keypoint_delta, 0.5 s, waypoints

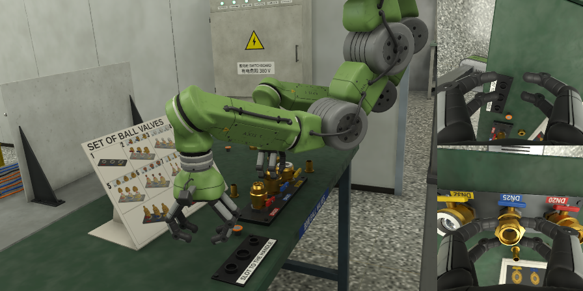R 128 458 1150, 0 100 0, -41 0 -91, 29, tips 19 -24 130, 18 21 131, -18 22 131, -18 -22 131. L -58 400 703, 0 100 0, -96 0 26, 37, tips 19 27 130, 18 -26 131, -18 -26 130, -18 26 131. Base. Camera 532, -2 29 96, 100 8 0

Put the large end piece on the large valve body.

R507463524505501514495500481t500491500i500510500m500509500r500491500 L501500500t500499500i500500500m500500500r500500500 B500500500
